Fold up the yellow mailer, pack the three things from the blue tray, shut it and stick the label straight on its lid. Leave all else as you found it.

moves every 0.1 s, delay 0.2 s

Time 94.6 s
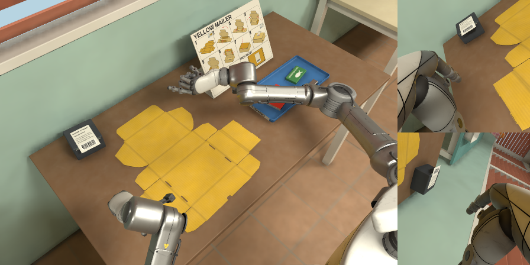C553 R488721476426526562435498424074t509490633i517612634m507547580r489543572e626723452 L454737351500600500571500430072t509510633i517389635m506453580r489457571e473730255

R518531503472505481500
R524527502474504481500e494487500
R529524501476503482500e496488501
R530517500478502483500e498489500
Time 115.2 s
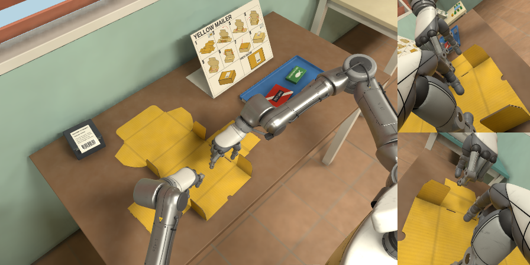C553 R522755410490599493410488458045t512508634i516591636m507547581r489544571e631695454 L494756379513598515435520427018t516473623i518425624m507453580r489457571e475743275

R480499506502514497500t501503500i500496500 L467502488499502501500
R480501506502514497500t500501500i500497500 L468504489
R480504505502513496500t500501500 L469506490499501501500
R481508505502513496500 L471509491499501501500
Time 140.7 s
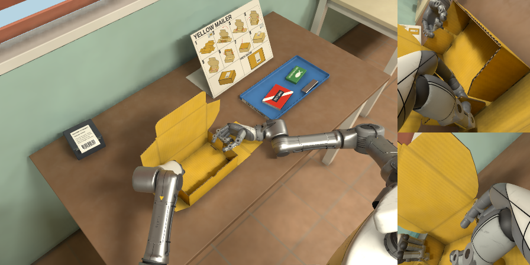C553 R523765436427509432432505573024t514523634i517580636m507547580r489543572e664762438 L478774400482596519428500431000t518457622i520444623m507452568r489453560e477744291

Lt500497499i500502499
Rt499495500 Lt500501500i500499500
Ri497505500
Rt499495500 Lt500501500i500499500
Rt499494500i497506500 Lt500501500
Lt499504500i499496500
Lt499509500i499490500m500501505r500502504
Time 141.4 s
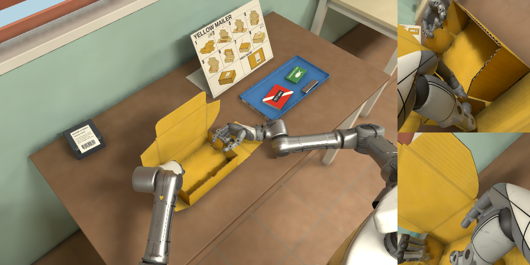C553 R523765436427509432432505573025t514522634i516580636m507547580r489543572e664762438 L478775400482597519428500431000t518459622i519442624m507452568r489453560e477745291

Rt499494500i497506500 Lt498512500i498487500m500502508r500501505
Lt498512500i498488500m499501509r500501506
Ri497506499 Li499492500m499500507r501501506
Rt499494500m499500500 Lt500503500m499500503r501501505
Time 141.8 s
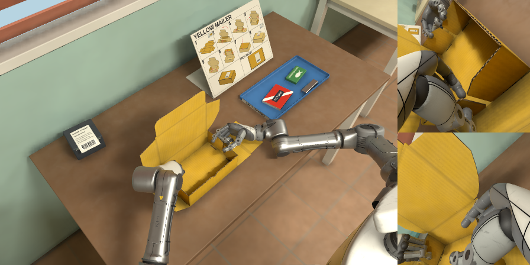C553 R523765436428509432432504573027t514521634i516581636m507547580r489543572e664762438 L478775400482597519428500431013t516471622i518429624m507454574r489455565e477744291

Lm500500504r501502504
Lm500500504
L500494500m500499504
L500478500
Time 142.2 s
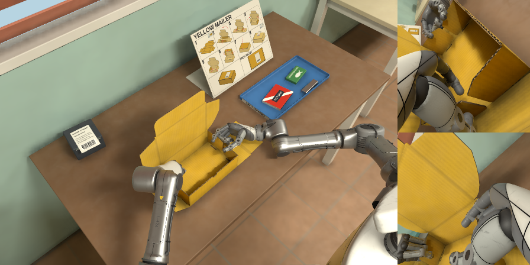C553 R523765436428509432432504573028t514520634i516582635m506547580r489543572e664762438 L478775400482597519428500431018t516474622i517425624m507453580r490457571e477744291

L498463498500500499500m500499500
Rm501500500 L495458493498501495500m500500499
Ri497504500 L490460486496501491500
L485464481495501487500
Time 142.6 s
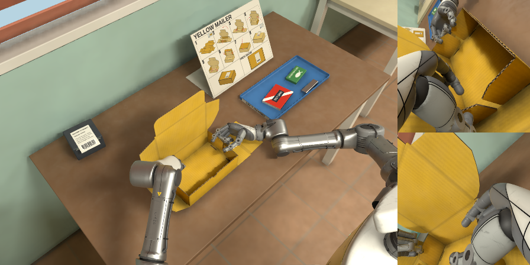C553 R523765436428509432432504573028t514520634i516582635m506547580r489543572e664762438 L477762398485597518427501431019t516474622i517425624m507452581r490457571e475738292

L482469477496502484500
L480475476498502482500
Ri497503500 L479484475501502483500
Rt499494500 L478497477505501484500
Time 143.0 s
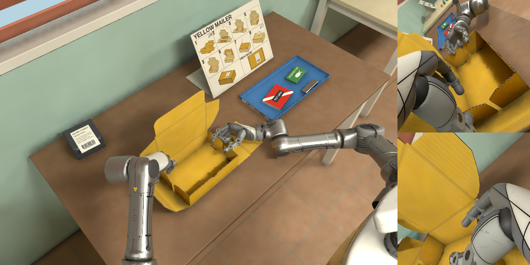C553 R523765436428509432432504573028t514520634i516582635m507547580r489543572e664761438 L472750391502599514427511432018t516474622i517425624m507453581r490457571e473732291

L481505481507501488500
Rm500499501 L489505490505500493500
hold
Ri498503500m499500500
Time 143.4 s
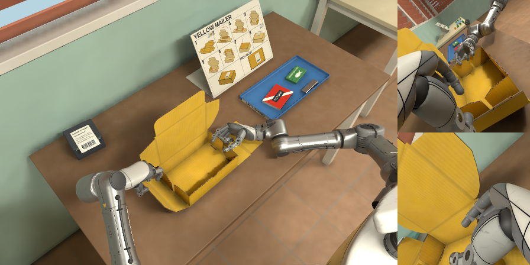C553 R523765436428509432432504573028t514520634i516582636m507547580r489543572e664762438 L464749382522595521430530435018t516474622i517425624m507453581r490457571e472733286

hold
Rt499495500i498502500m500501499
L501505501501500499500
L503515503503500496500
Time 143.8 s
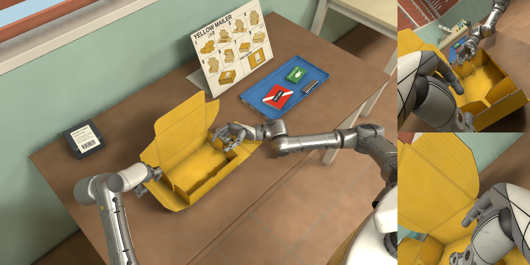C553 R523765436428509432432504573028t514520634i516582636m506547580r489543572e664761438 L464749382523595522430531435018t516474622i517425624m507453581r490457571e472734285

L504523504505500494500
L504525504506500493500
L506518506506500493500
L510503509506500493500
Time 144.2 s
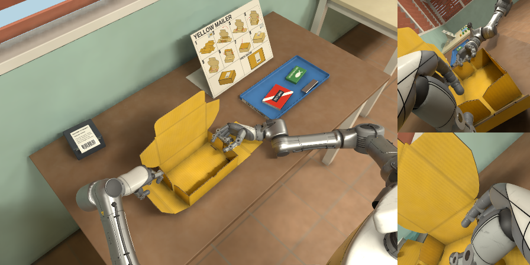C553 R523765436428509432432505573028t514520634i516581636m507547580r489543572e664761438 L466757384530592527433540438019t516474622i517425624m507453581r490457571e475741285

Ri497502499 L513490512507500493500e503506506
L517482515509500491500e503506507
L521481519510500490500
L524484522510500489500
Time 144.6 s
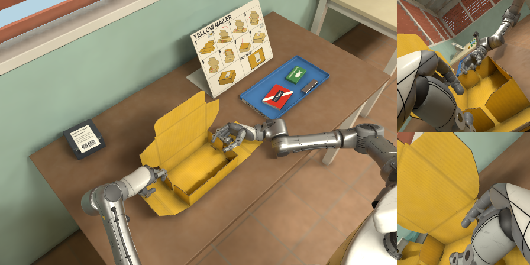C553 R523765436428509432432505573028t514520634i516580635m507547580r489543572e664761438 L471754389539584536438554443019t516474622i517425624m507453581r490457571e476744287

Ri498504500 L527488524510500489500
L528492525508500491500
Rt499495501m500500501 L528497525506500494500
Ri498504500 L526504524504500496500
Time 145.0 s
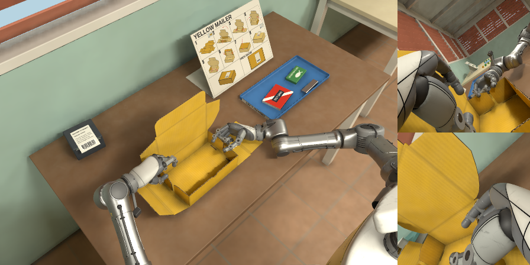C553 R523765436428509432432505573028t514520634i516580635m507547580r489543572e664762438 L483748399551572547447569451019t516474622i517425624m507453581r490457571e480751292

Ri498505500 L516512515
L499520498e504508498
L485525485e500505490
Rt500497499 L479526480498500502500
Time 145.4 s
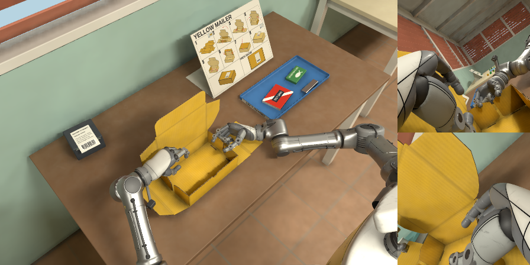C553 R523765436428509432432505573029t513519635i516581635m507547580r489543572e664762438 L489752405553569549449572453019t516474622i517425624m507453581r490457571e484756296

L482525484496500505500
L491526491492500508500
L499522498489500511500
L502513501487500514500
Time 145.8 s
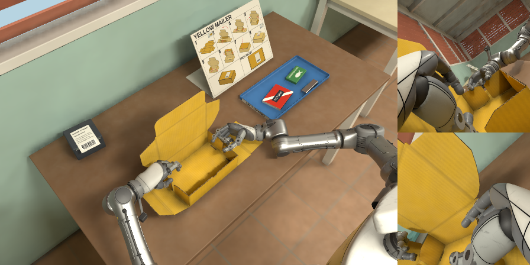C553 R523765435428509432432505573027t514521634i516581635m507547580r489543572e664762438 L482764399549575545445567449019t516474622i517425624m507453581r490457571e483756292

Rm499500500 L502506502487500515500
Rt499495500 L503503503487500515500
L503503503486500515500
L503502502486500515500
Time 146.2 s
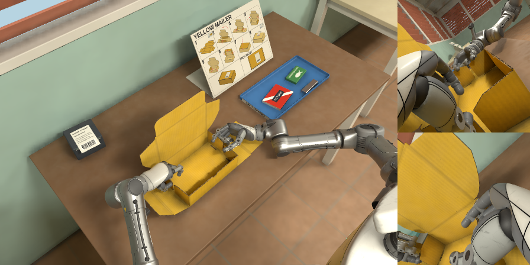C553 R523765436428509432432505573027t514521634i516581635m506547580r489543572e664762438 L482769399535588532435547440018t516473622i517425624m507453581r490457571e480752292

Ri497504500 L503502502487500515500
L503503502487500515500
Rt499494501m501500500 L502503502489500512500
L501501501494500507500
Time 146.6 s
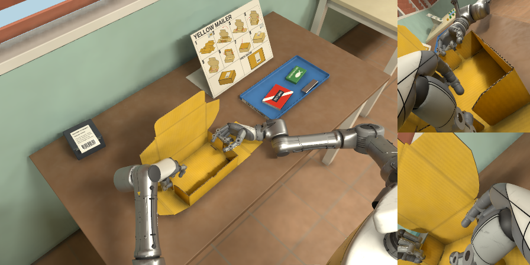C553 R523765436428509432432505573028t514521634i516582636m506547580r489543572e664762439 L482771399512599511428516433018t516473622i517425624m507453581r490457571e477742297

hold
hold
Ri497503500
Rt499496500
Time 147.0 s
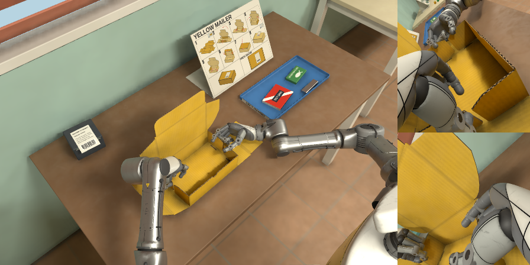C553 R523765436428509432432504573029t513519635i516582636m507547580r489543572e664762439 L482771399506600505427508432018t516473622i517425624m507453581r490457571e477740299

L500498500
L500483500
L499465498
L489460489501500499500e492478495
L477466478501500498500e491479485
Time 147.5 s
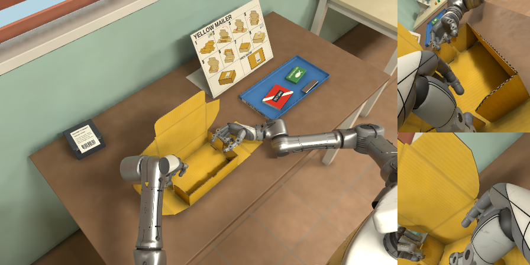C553 R523765436428509432432504573029t513519635i516582636m507547580r489543572e664762438 L482764399506600506427508432018t516473622i517425624m507453581r490457571e476737299

Rt500497499i498502499m499500500 L465475468502500498500
L460483463502500497500
L461495463504500495500
L464504467506500492500
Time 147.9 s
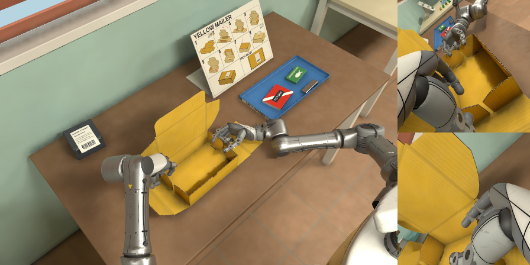C553 R523765436428509432432504573027t514521634i516581635m506547580r489543572e664761438 L469753387509599509427512432018t516473622i517425624m507453581r490457571e472730290

L475518477509500489500
Rt499495501i497504500 L487527488510500488500
Rt499494501 L496523496507500492500
Rm501500500 L499510499503500497500
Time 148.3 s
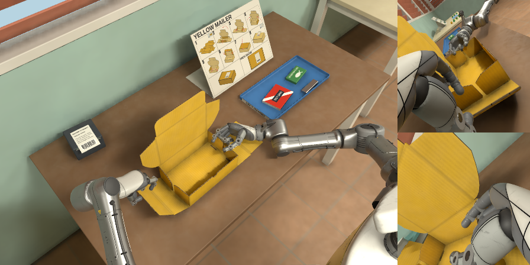C553 R523765436428509432432505573027t514521633i516581635m506547580r489543572e664761438 L459758378523595521430531435018t516473622i517425624m507453581r490457571e473736282

hold
hold
L501499501
L504502503501500499500
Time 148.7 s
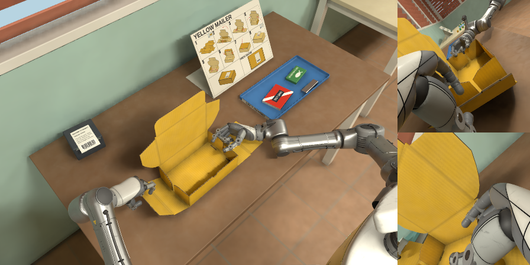C553 R523765436428509432432504573028t514520634i516581635m507547580r489543572e664761438 L459761377525594524431534436018t516473622i517425624m507453581r490457571e474738282

Ri498504500m499500500 L509507508503500496500
L513508512505500494500
L515502514506500493500
L516492514507500493500
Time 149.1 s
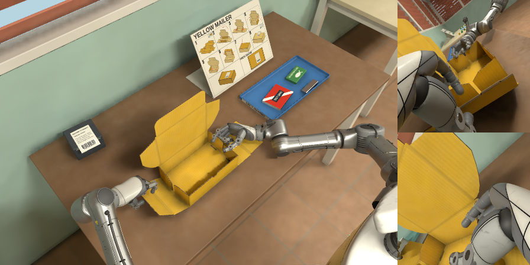C553 R523765436428509432432504573028t514520634i516581635m506547580r489543572e664761438 L462763380530592527433540438018t516473622i517425624m507453581r490457571e475741283

L518485515507500493500
L519481516506500493500e502503507
Rt499496500 L520480518507500493500e502503509
L521481520508500492500r499500500e504507511
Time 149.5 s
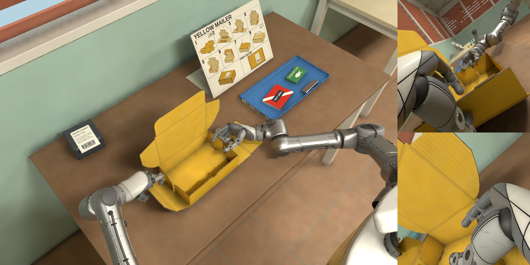C553 R523765436428509432432504573028t514520634i516582635m506547580r489543572e664761438 L469758387538585535438552442020t515475622i517425624m507453581r490457571e476744285

L522484521508500491500t501497500
Ri497503500 L523487521508500491500t501495500
L522490521508500492500t501493500
L518493517506500493500t501492499
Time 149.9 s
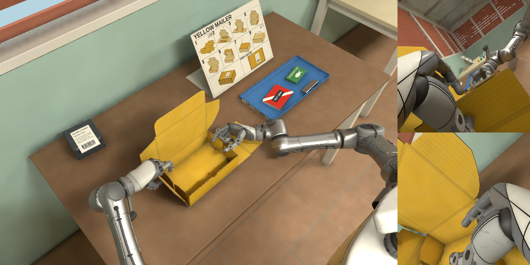C553 R523765436428509432432504573028t514520634i516582635m506547580r489543572e664762438 L477751394546578543443563447023t515479623i517425624m507453581r489456572e477746288

L510497509t502492499
Ri497502500 Lt501496499
hold
R501508499
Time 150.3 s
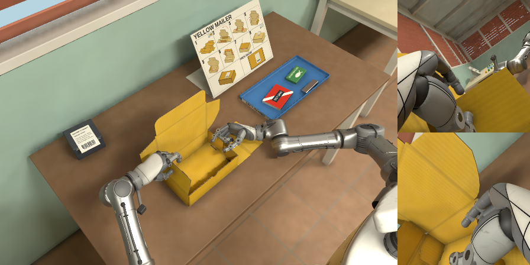C553 R523765436427509432432504573028t514520634i516582636m506547580r489543572e664762438 L483748400552571547448570452017t516472622i517425624m507453581r489457571e480751292

Ri498502500
L502500501t500501500
Ri498502499 L508499507501500499500
L515498514502500498500
L518501517502500498500t500501500
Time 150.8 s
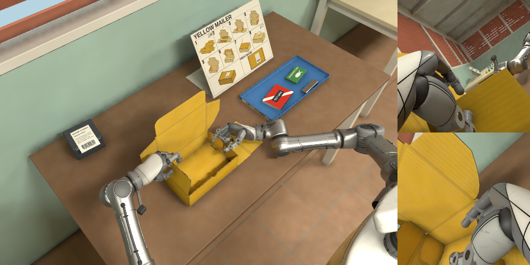C553 R523765436427509432432504573028t514520634i516582636m506547580r489543572e664762438 L484748401552571548448571452016t516471622i517425624m507453581r489457571e481751293

L516506515
L504515503501500499500t500501500e504506502
Rt499496499 L489522490
L480527482499500501500
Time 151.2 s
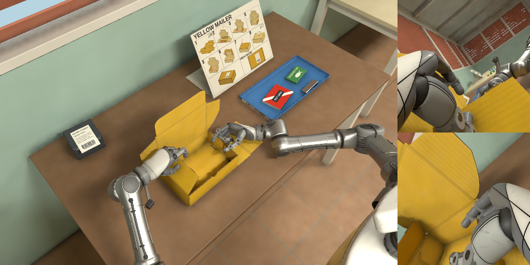C553 R523765436427509432432504573027t514520634i516580635m506547580r489543572e664762438 L490749406554569549449573453018t516473622i517425624m507453581r489457571e482753296

Ri497504500m501500501 L480528481497500503500
L487528488494500507500t499504502
Rt499494501 L496528496491500510500t499507503
L502524501488500513500t498509504
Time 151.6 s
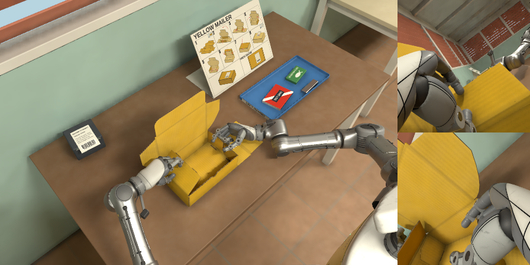C553 R523765436428509432432504573026t514521633i516581635m507547580r489543572e664761438 L482760400552571548448570452014t517468620i517425624m507453581r489457571e482755292

Rm499500500 L505519503486500514500t497513506
Ri498503500 L506514505486500515500t498510504i500503499
R502508500499500499500 L504505503486500515500t500501500i500502500
L503503502486500515500t500497499e491477508
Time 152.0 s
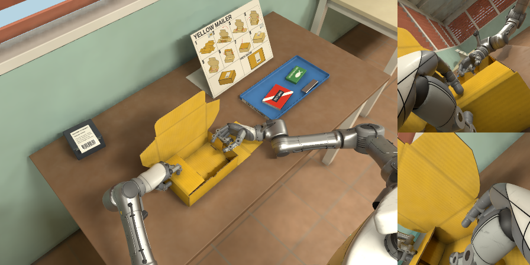C553 R523765436428509432432504573028t513520634i516581635m507547581r489543572e664761438 L482768399538586534437551442021t515476623i517424624m507453580r489457571e480750293

R501508499 L503504502486500515500
Rm500501499 L502504502487500516500i500502500
L503504503487500515500
L502503502491500510500t500499499
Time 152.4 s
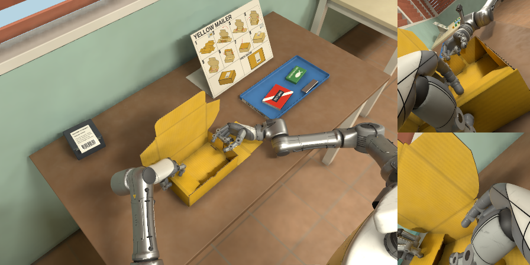C553 R523765436428510431432505573028t513520634i516581636m506547580r489543572e664761439 L482770399518597516429524434019t516475623i517425623m507453580r489457571e477741296

hold
Rm500500501 Li500501501
Rt499496500m500499501 Lt500498500
hold
